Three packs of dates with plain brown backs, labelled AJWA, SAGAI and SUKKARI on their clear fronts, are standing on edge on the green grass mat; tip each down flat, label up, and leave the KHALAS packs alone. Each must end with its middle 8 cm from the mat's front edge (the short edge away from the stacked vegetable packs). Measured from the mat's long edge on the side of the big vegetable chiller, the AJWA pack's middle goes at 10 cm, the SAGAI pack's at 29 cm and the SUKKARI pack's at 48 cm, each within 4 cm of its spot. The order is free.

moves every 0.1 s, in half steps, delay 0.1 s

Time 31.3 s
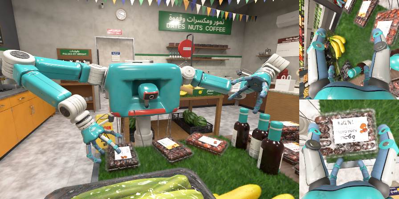C513 R460583381549587506451533419113t500415617i581500618m500542622r467500623e375501399 L595532393427559465477527594126t500573623i573500623m500427623r427500623e635537475

Rt500497498i503500499
R498498500r503500499
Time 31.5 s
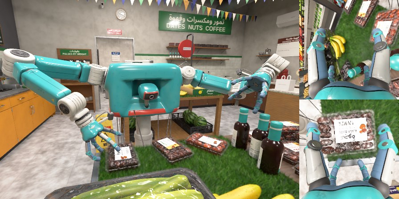C513 R459582381548587506451533419116t500413616i583500617m500542623r464500624e374500400 L595532394427559465477527594126t500573623i573500623m500427623r427500623e635537475

Rt500499499i503500499
Ri502500499r501500500
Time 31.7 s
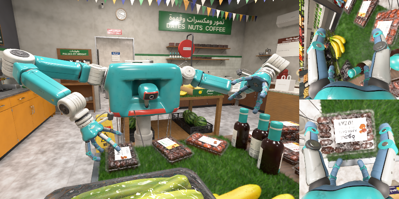C513 R459582381548587506451533419117t500412615i585500617m500542623r466500623e374501400 L595532393427559465477527594126t500573623i573500623m500427623r427500623e635537475

R500494502t500510505i482500506m500524500r473500501
R492476501500500502500t500516508i487500507m500530500r463500501
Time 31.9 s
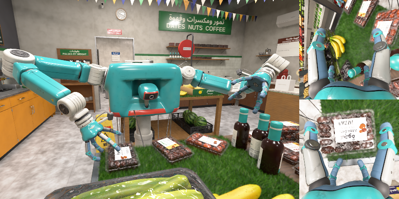C513 R459582381548587506451533419117t500412615i586500616m500542623r467500623e374501400 L595532394427559465477527594126t500573623i573500623m500427623r427500623e635537475

R484454498500500504500m500527499r465500499
R476430500499500506500t500508504
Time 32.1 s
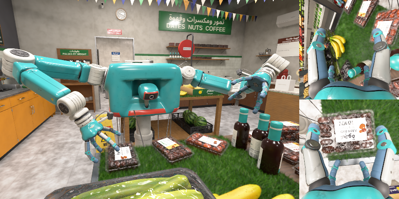C513 R459580381548588506451533419125t500420619i575500621m500558624r448500626e373500401 L595532393427559465477527594126t500573623i573500623m500427623r427500623e635537475

R472416499499500508500m500505499r492500498
R470414499499500508500m500502500
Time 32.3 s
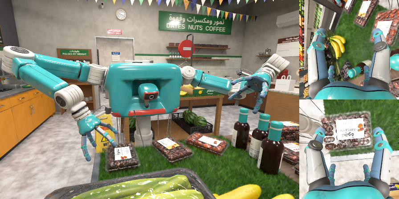C513 R455571380545589506450531419126t500427623i573500623m500571623r429500624e370494406 L595532393427559465477527594126t500573623i573500623m500427623r427500623e635537475

R472420499499500508500
R478436500
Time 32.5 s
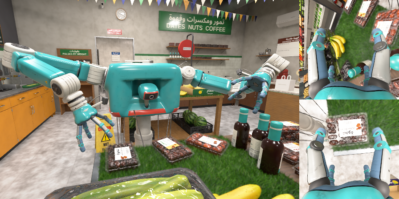C513 R453564380543590506449530419126t500427623i573500623m500572623r428500623e369493408 L595532394427559465477527594126t500573623i573500623m500427623r427500623e635537475

R484454498500498504500
R492476499
